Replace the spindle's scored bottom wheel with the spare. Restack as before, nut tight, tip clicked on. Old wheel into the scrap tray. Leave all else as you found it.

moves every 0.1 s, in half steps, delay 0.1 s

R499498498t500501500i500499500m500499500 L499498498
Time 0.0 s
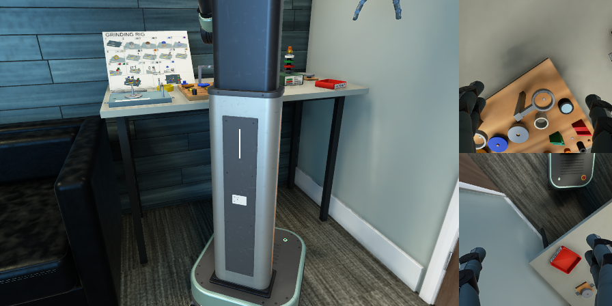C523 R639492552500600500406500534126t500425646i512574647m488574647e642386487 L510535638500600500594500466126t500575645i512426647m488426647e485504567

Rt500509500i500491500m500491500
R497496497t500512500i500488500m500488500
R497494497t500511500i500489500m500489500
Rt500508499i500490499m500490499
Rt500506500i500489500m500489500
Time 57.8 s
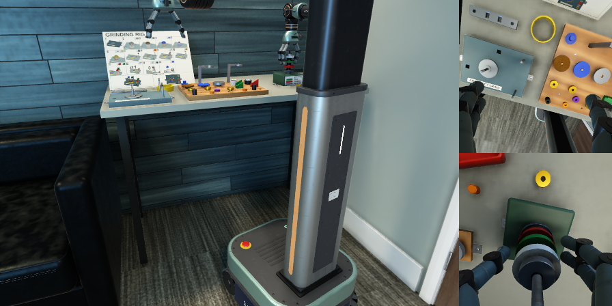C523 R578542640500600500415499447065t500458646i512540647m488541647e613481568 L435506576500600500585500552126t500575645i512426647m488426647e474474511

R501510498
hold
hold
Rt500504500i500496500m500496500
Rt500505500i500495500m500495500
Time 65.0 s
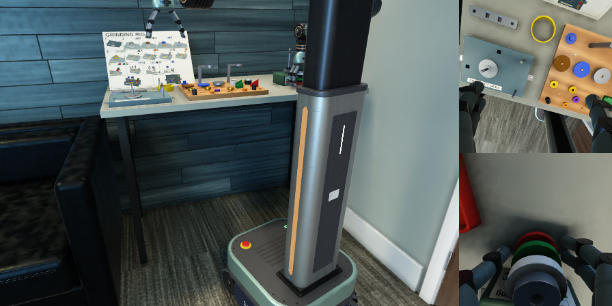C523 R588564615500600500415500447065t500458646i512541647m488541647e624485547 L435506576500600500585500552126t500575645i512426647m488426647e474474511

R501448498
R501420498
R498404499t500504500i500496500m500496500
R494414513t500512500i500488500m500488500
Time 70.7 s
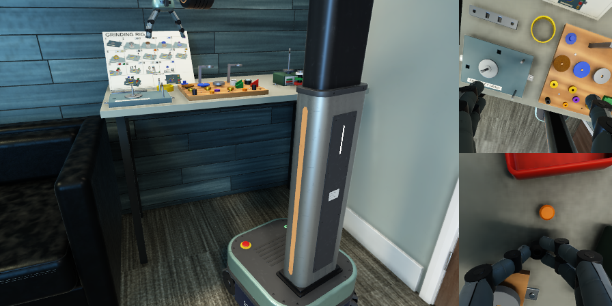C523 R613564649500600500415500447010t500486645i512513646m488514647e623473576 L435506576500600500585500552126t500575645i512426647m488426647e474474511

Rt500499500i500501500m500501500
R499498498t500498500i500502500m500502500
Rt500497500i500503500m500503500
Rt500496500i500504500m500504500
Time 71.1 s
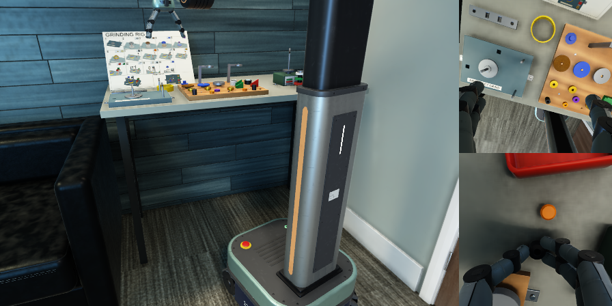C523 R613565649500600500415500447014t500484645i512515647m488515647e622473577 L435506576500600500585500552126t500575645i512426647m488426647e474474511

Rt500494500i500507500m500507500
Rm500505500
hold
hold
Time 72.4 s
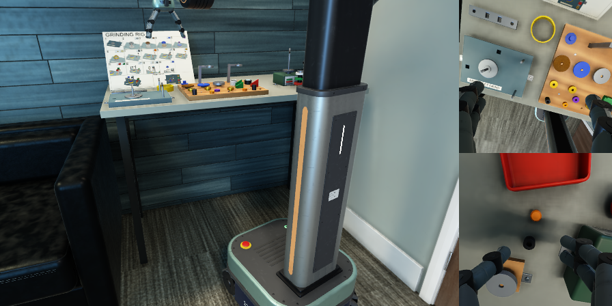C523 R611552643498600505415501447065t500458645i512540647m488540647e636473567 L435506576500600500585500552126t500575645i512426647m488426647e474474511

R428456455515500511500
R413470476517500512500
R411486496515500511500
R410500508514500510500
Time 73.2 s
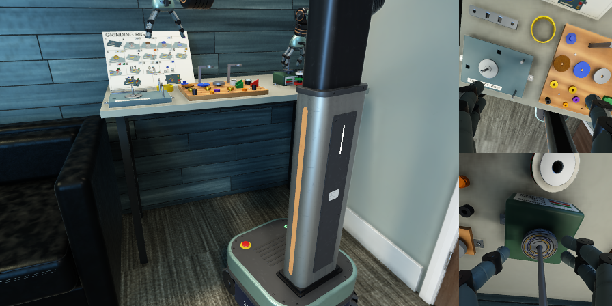C523 R580545638485596525415500448066t500458645i512541647m488541647e628482555 L434506576500600500585500552126t500575645i512426647m488426647e474474512

R495522503
R502510499
hold
R501498496
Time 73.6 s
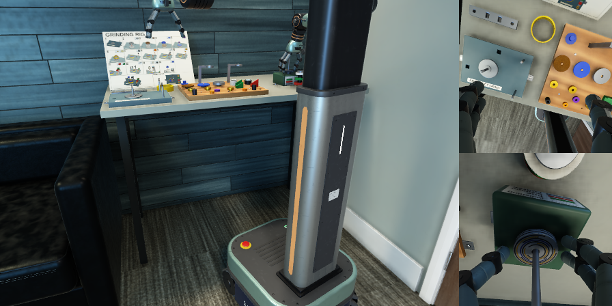C523 R578551640485596525415500448066t500458645i512541647m488541647e624483555 L435506576500600500585500552126t500575645i512426647m488426647e474474511

Rt500504500i500497500m500497500
Rt500505500i500495500m500495500
Rt500505500i500495500
Rt500505500i500495500m500495500
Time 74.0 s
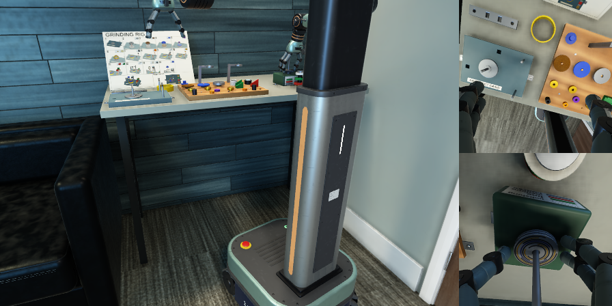C523 R578551640485596525415501448062t500460645i512539647m488539647e624483555 L435506576500600500585500552126t500575645i512426647m488426647e474474511

Rt500505500i500495500m500495500
Rt500505500i500495500m500495500
Rt500500501i500499500m500495500
Rt500505499i500496499m500496499
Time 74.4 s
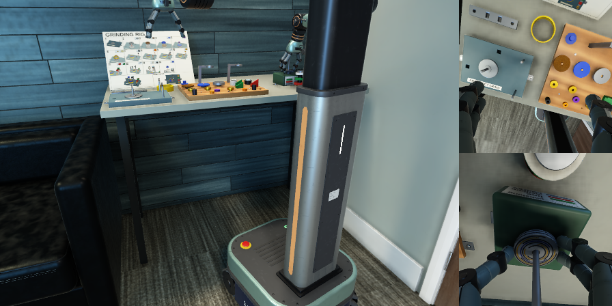C523 R578551640485596525415500448053t500465646i512535647m488534647e624483555 L435506576500600500585500552126t500575645i512426647m488426647e474474511

Rt500512497i500492498m500492498
Rt500519495i500488497m500488497
Ri500488498
Ri500487498m500487498
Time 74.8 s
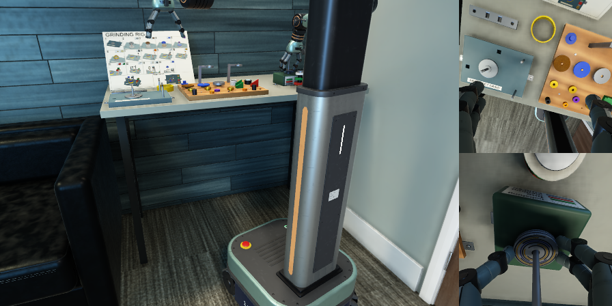C523 R578551640485596525415501448050t500466645i512533646m488533646e624483555 L435506576500600500585500552126t500575645i512426647m488426647e474474511

Rt500517496
hold
hold
R501478498
R501456498
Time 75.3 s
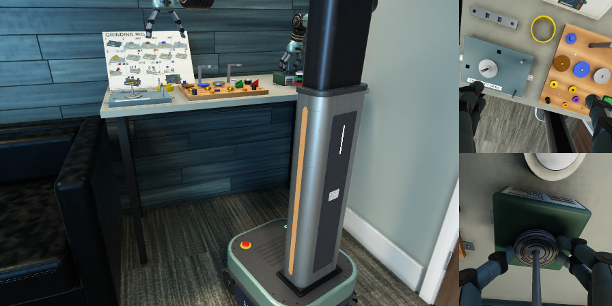C523 R578550640485596525415500448049t500466645i512533646m488533647e624483555 L435506576500600500585500552126t500575645i512426647m488426647e474474511

R501438498
R501428498
R499424498
R501422498
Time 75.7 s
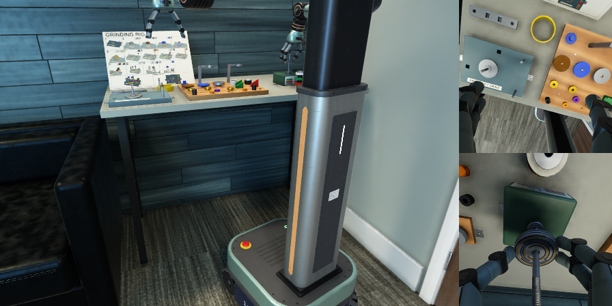C523 R578537640485596525415501448049t500466645i512533646m488533647e628481557 L435506576500600500585500552126t500575645i512426647m488426647e474474511

R501424498
R501424498
R499442498
R504462495
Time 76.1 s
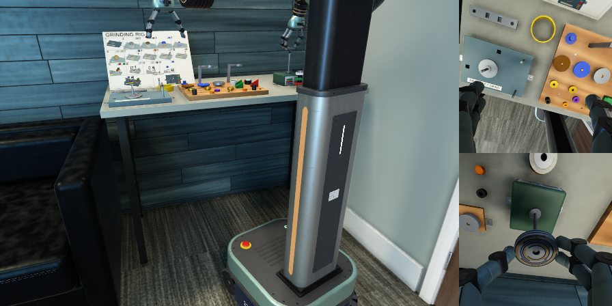C523 R578521640485596525415501448049t500466645i512533646m488533647e634477561 L435506576500600500585500552126t500575645i512426647m488426647e474474511

R533480481498508501500
R560490466496518501500
R563502465494524498500
R553516468494526498500
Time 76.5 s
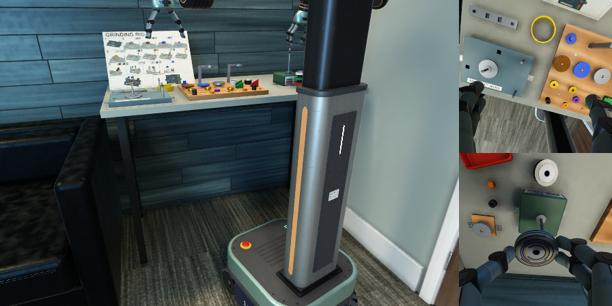C523 R586518636487596524411500455049t500466645i512533646m488533647e645470562 L434506576500600500585500552126t500575645i512426647m488426647e474474511

R555534469492528500500
R563548465492528500500
R570556461492530498500
R575558458492532498500
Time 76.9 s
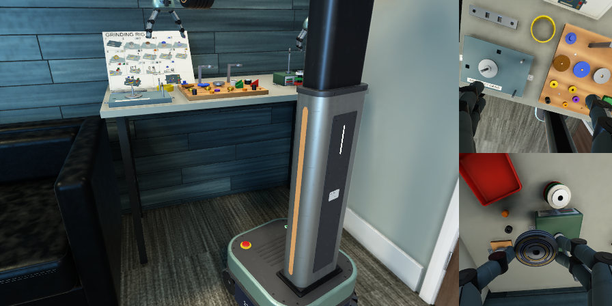C523 R599527629493598521403498474049t500466645i512533646m488533647e656461559 L435506576500600500585500552126t500575645i512426647m488426647e474474511

R578558457492534498500
R576558456492534498500
R573558457492532498500
R568554462492530498500
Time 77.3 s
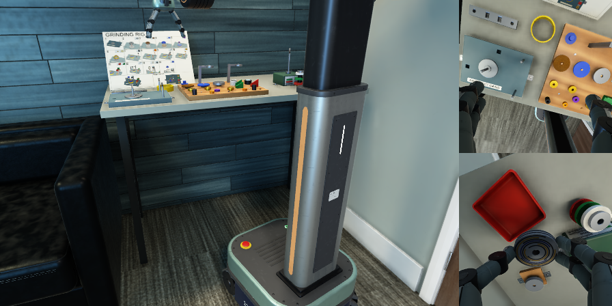C523 R615540620499599516400499499049t500466645i512533646m488533647e664453555 L435506576500600500585500552126t500575645i512426647m488426647e474474511

R558544467494524498500
R541530475496518499500
R521514485
hold
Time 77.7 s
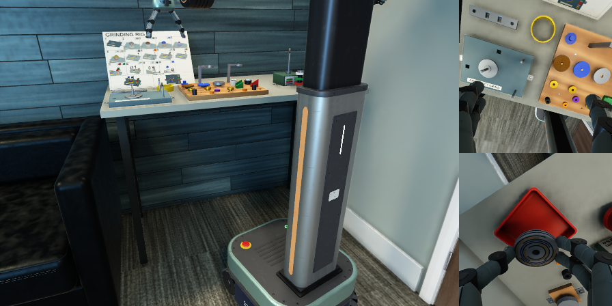C523 R626549614502599512401500515049t500466645i512533646m488533647e667451552 L435506576500600500585500552126t500575645i512426647m488426647e474474512

R499496498500500500500
hold
R499498498
R499510498
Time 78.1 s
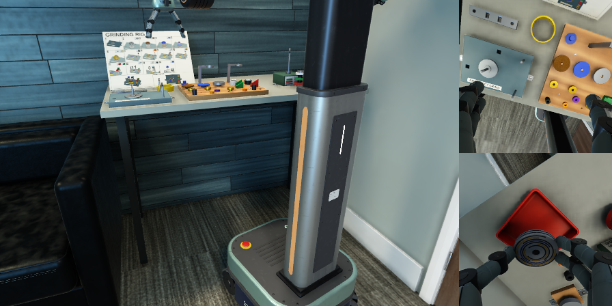C523 R627549614502599512401500516049t500466645i512533646m488533647e667451552 L435506576500600500585500552126t500575645i512426647m488426647e474474512

R501524498
R501540498
R501548496
R499542496
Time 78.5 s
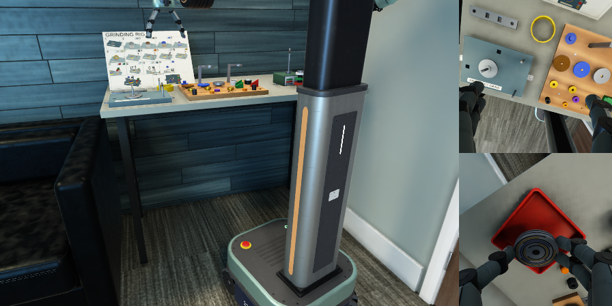C523 R627556614502599512401500516049t500466645i512533646m488533647e663457548 L435506576500600500585500552126t500575645i512426647m488426647e474474512

R499530498
R499520498
R499512498
R501508498
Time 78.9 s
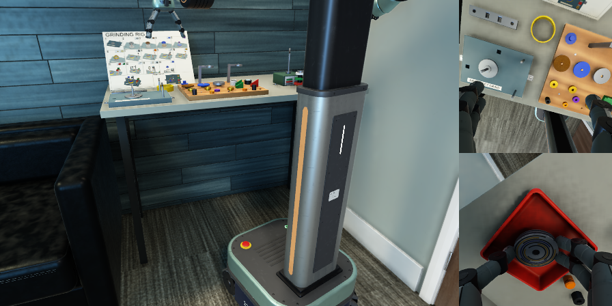C523 R627562614502599512401500516049t500466645i512533646m488533647e658465545 L435506576500600500585500552126t500575645i512426647m488426647e474474512

R501506498t500513497i500490498m500490498
Rt500504499i500497499m500497499
Rt500499500i500501500m500501500
R499498498t500498500i500502500m500502500
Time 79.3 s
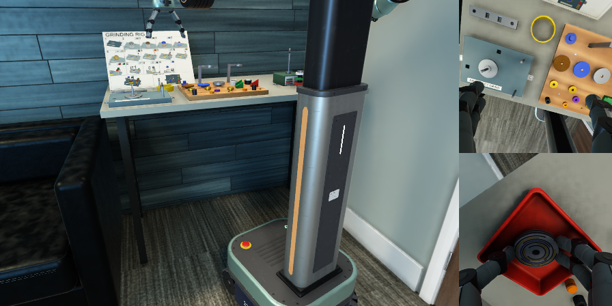C523 R627564614502599512401500516051t500466645i512534646m488534647e656466545 L435506576500600500585500552126t500575645i512426647m488426647e474474512

Rt500497500i500503500m500503500
Rt500497500i500504500m500504500
Rt500497500
Ri500502500
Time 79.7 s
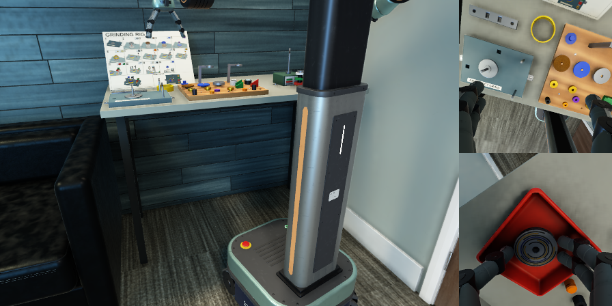C523 R627564614502599512401500516059t500462645i512538646m488537647e656466545 L435506576500600500585500552126t500575645i512426647m488426647e474474512

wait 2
R501488496
R501476498
R501464498
R498456499t500496500i500504500m500504500
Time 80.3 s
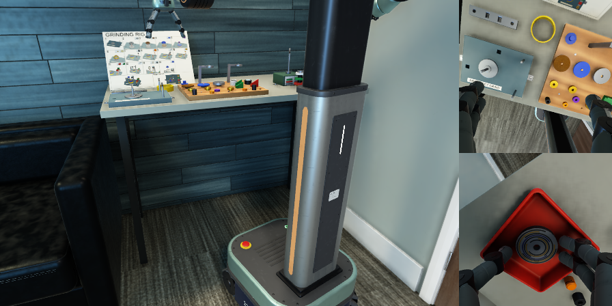C523 R627562614502599512401500516060t500461645i512538646m488538647e658464545 L435506576500600500585500552126t500575645i512426647m488426647e474474512

R495456515502500501500
R490462539504500501500
R483478570506498500500i500501500
R477490596509496498500
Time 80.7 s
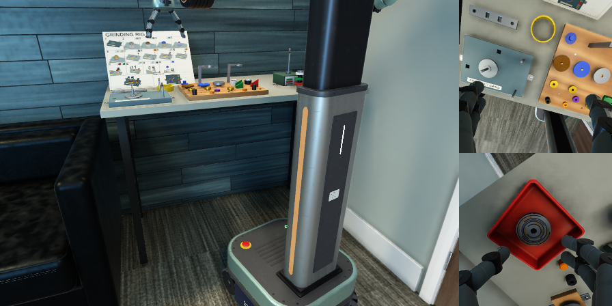C523 R626554618502599513401500516067t500458645i512542646m488541647e662459550 L435506576500600500585500552126t500575645i512426647m488426647e474474512

R475498605509496498500
R474498607509498498500
R475496605511498497500
R476496608511496497500
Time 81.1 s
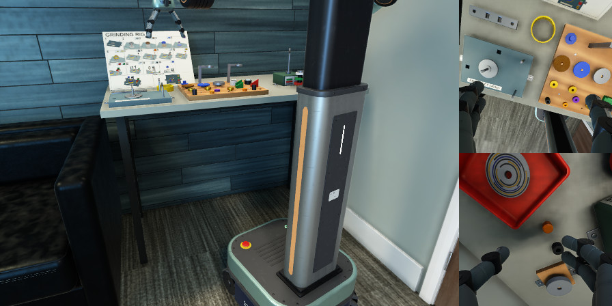C523 R621553640502598519401500513067t500457645i512542646m488542647e648469559 L435506576500600500585500552126t500575645i512426647m488426647e474474512

R476496608511496497500
R478496602511498499500
R481496582509498498500
R486496559507498498500
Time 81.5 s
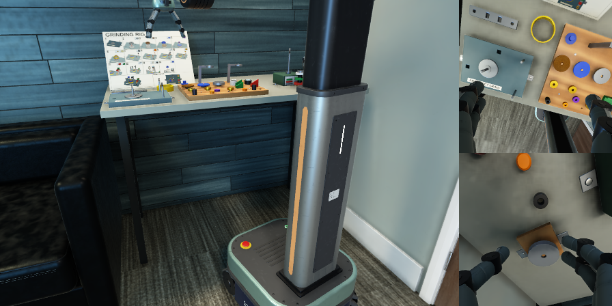C523 R616553664503597526401500511067t500457645i512542646m488542647e630472574 L435506576500600500585500552126t500575645i512426647m488426647e474474511

R491496529
R498496506
hold
R501496496502500501500
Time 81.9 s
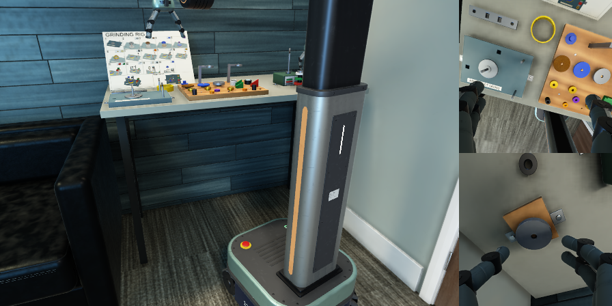C523 R614553672503596528401500510067t500457645i512542646m488542647e622470580 L435506576500600500585500552126t500575645i512426647m488426647e474474511

hold
R501500498
R501510498
R501520498
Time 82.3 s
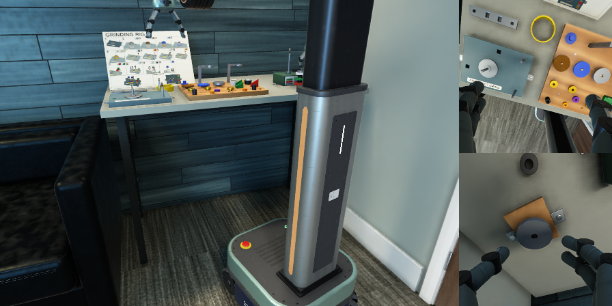C523 R614553672503596529401500510067t500457645i512542646m488542647e623470580 L435506576500600500585500552126t500575645i512426647m488426647e474474511

R501526498
R501526496
R501522498
R501518498
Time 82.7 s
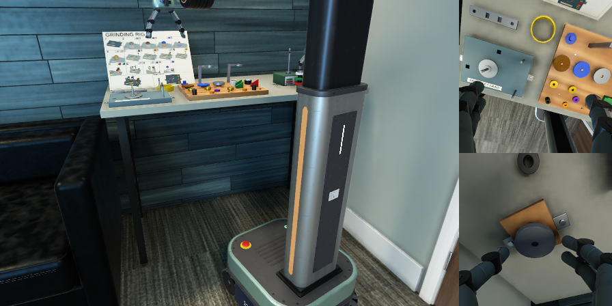C523 R615558673503596529401500510067t500457645i512542646m488542647e619470583 L435506576500600500585500552126t500575645i512426647m488426647e474474511

R499510498
hold
hold
Rt500504500i500496500m500496500
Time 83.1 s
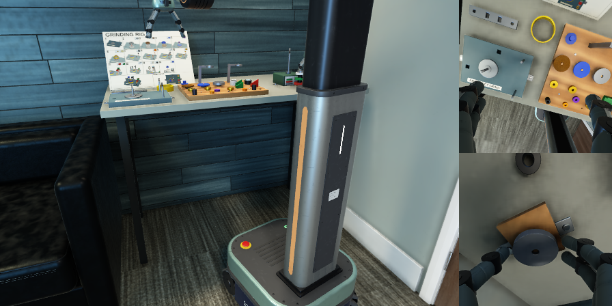C523 R615561673503596529401500510067t500457645i512542646m488542647e616469584 L435506576500600500585500552126t500575645i512426647m488426647e474474511

Rt500505500i500495500m500495500
Rt500505500i500495500m500495500
Rt500505500i500495500m500495500
Rt500505500i500495500m500495500
Rt500505500i500495500m500495500
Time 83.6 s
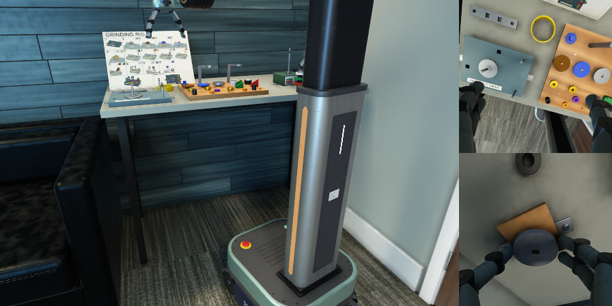C523 R615561673503596529401500510057t500463645i512537646m488537647e616469584 L435506576500600500585500552126t500575645i512426647m488426647e474474511

Rt500501500i500495500m500495500
Rt500499500i500501500m500495500
Rt500504500i500498500m500498500
Rt500512498i500493499m500494499
Rt500518496i500488498m500490497
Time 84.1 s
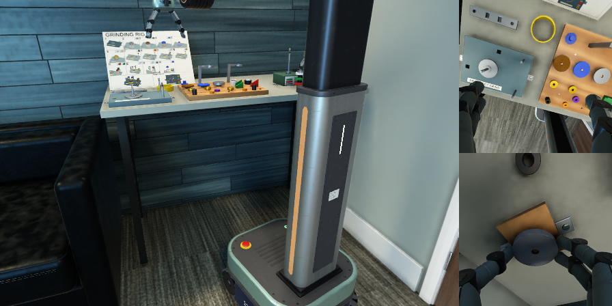C523 R615561673503596529401500510052t500464645i512534647m488532647e616469584 L435506576500600500585500552126t500575645i512426647m488426647e474474511

Rt500518496i500487498m500488497
Ri500486497m500487497
Rt500517496
hold
Ri500486497
hold
R499494496
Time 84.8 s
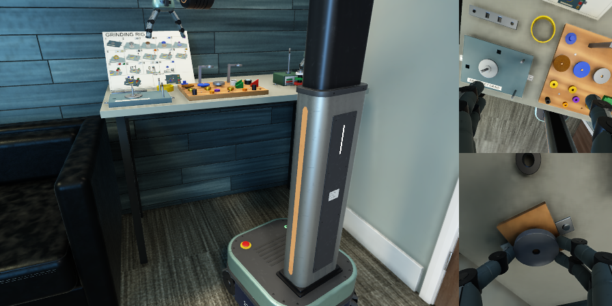C523 R615561673503596529401500510049t500467645i512534646m488532647e616469584 L435506576500600500585500552126t500575645i512426647m488426647e474474511

R499484496
R499470496
R496450493
R489440486500498500500
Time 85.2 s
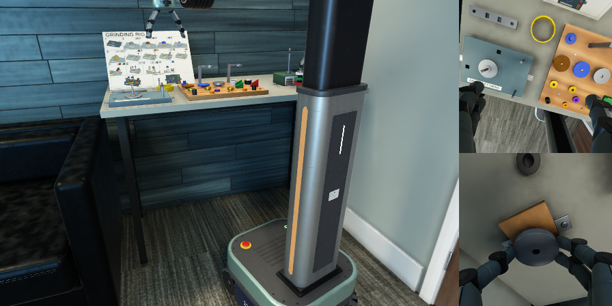C523 R615559673503596529401500510049t500467645i512534646m488532647e619470583 L435506576500600500585500552126t500575645i512426647m488426647e474474511

R480436477500490500500
R469438470500480500500
R458430460500474500500
R448420451500470500500
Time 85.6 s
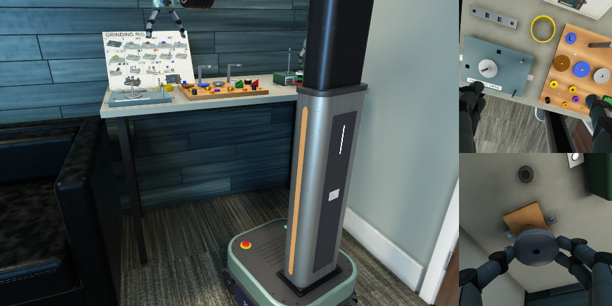C523 R611546669501596529400500503049t500467645i512534646m488532647e628472576 L435506576500600500585500552126t500575645i512426647m488426647e474474511

R443414445500468500500
R443414445500468500500
R443416447499468502500
R446422450499468502500
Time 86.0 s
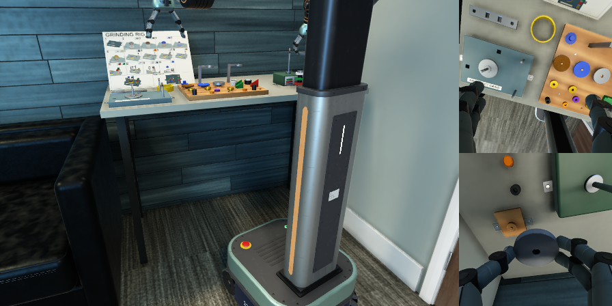C523 R599529658495596529402501480049t500467645i512534646m488532647e638471569 L435506576500600500585500552126t500575645i512426647m488426647e474474511

R447440453498470499500
R447462453498470499500
R443486447499472502500
R443506447499478502500
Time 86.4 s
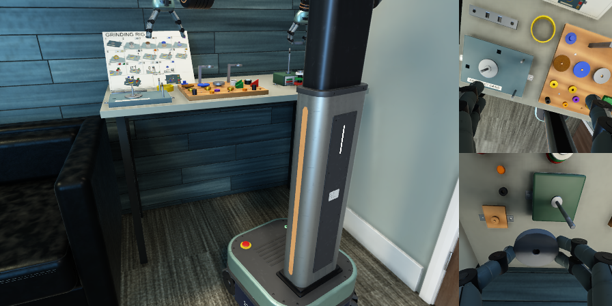C523 R587517648488596527409501458049t500467645i512534646m488532647e640470568 L435506576500600500585500552126t500575645i512426647m488426647e474474511

R456516460500484500500
R477518479500492500500
R492512491
R499504496
